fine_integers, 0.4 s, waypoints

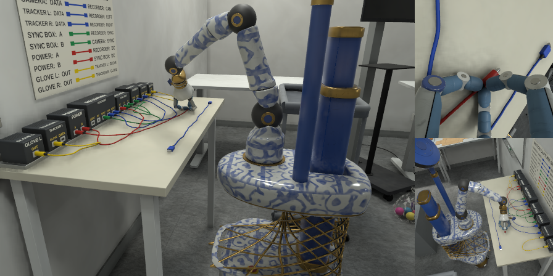R 409 -227 807, -9 -54 -83, -93 -27 27, 6, tips 0 -11 133, 11 6 131, -8 6 133. Base. Camera 74 1070 1156, 18 -92 -35, -98 -19 1
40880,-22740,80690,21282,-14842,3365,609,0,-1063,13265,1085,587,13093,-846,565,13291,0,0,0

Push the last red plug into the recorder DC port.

40862,-22828,83046,21287,-14850,3364,0,0,-546,12944,487,269,12832,-223,77,12789,6,-3,-2
